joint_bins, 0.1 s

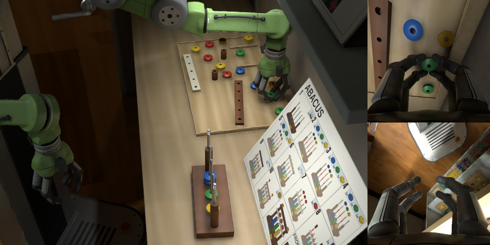R joints -8 -68 34 128 142 115 87, 168 -185 64, 0 0 -100, 46 89 0, 30, tips 18 -23 146, 18 23 147, -18 23 147, -18 -23 147. L joints 18 34 18 32 31 -101 -136, 603 369 22, 0 0 -100, 86 51 0, 10, tips 19 13 146, 18 -13 146, -18 -9 144, -18 9 145. Torso joints 728. Base. Camera 721 -854 982, -24 71 -66, 96 29 -4

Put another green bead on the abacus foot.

128 128 128 128 128 127 128 61 128 128 128 128 128 128 128 128 128 128 128 128 127 120 139 133 133 117 134 0 128 129 128 128 128 128 128 127 129 128 129 129 128 128 128 128
